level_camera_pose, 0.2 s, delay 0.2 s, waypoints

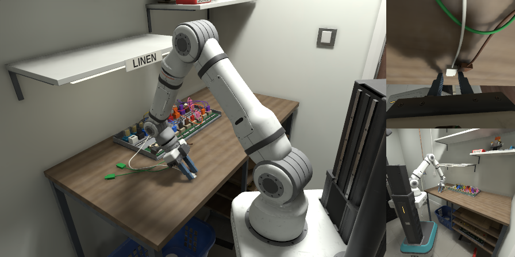R -26 632 836, 55 81 -21, 36 0 93, 34. Base. Camera 651, -2 47 88, 100 4 0
R494658459555581479536500593034 B500500500

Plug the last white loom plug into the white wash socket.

R491658461555581479535500594034
